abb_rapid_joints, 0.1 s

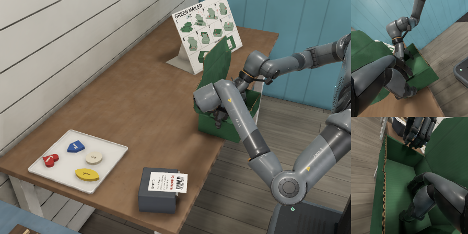R joints 30 48 -46 127 45 -67 18, 482 -40 798, 1 0 -100, 63 78 1, 68, tips 16 3 123, 27 87 125, 6 87 124, -16 89 121. L joints 24 48 -11 118 96 -87 -43, 480 144 876, 0 -16 -99, 2 99 -16, 32, tips 17 -23 124, 26 -71 124, 6 -71 127, -15 -71 121. Torso joints 543. Base. Camera 220 1181 1682, 31 -74 -60, -92 -39 1
T_ROB_R: MoveAbsJ [29.5,47.8,-45.8,127.5,44.7,-67.1,18.0], vmax, fine, tool0;
T_ROB_R: g_MoveTo 67.9;
T_ROB_R: Set_thumb [16.0,2.6,123.5];
T_ROB_R: Set_index [27.2,87.1,124.5];
T_ROB_R: Set_middle [5.6,87.0,124.1];
T_ROB_R: Set_ring [-16.3,88.9,121.4];
T_ROB_L: MoveAbsJ [23.6,47.7,-10.7,118.2,95.5,-87.4,-42.6], vmax, fine, tool0;
T_ROB_L: g_MoveTo 31.6;
T_ROB_L: Set_thumb [16.9,-22.8,123.9];
T_ROB_L: Set_index [25.7,-70.6,124.5];
T_ROB_L: Set_middle [5.6,-71.2,127.2];
T_ROB_L: Set_ring [-14.7,-70.7,120.7];
Set_torso [543.1];
Set_base [0.0,0.0,0.0];

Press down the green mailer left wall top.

T_ROB_R: MoveAbsJ [28.7,47.6,-46.5,126.6,44.3,-66.0,17.4], vmax, fine, tool0;
T_ROB_R: g_MoveTo 66.0;
T_ROB_R: Set_thumb [17.0,5.5,123.9];
T_ROB_R: Set_index [27.2,87.8,125.4];
T_ROB_R: Set_middle [5.6,88.1,124.9];
T_ROB_R: Set_ring [-16.2,89.1,121.4];
T_ROB_L: MoveAbsJ [22.1,47.4,-6.0,115.3,99.6,-87.4,-45.3], vmax, fine, tool0;
T_ROB_L: g_MoveTo 31.2;
T_ROB_L: Set_thumb [17.1,-22.9,123.9];
T_ROB_L: Set_index [25.9,-70.8,124.2];
T_ROB_L: Set_middle [5.6,-71.0,127.3];
T_ROB_L: Set_ring [-14.8,-70.6,120.7];
